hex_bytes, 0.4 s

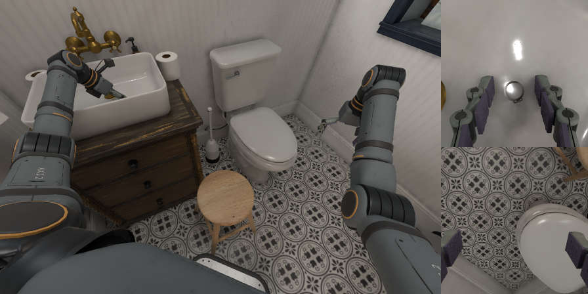R 404 473 403, 0 100 0, -94 0 34, 106. L -406 468 626, 29 87 41, 82 0 -57, 45. Camera 1306, 0 79 62, 100 0 0

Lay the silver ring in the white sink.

8008018008008008000019227FF6DE7F68107D8924
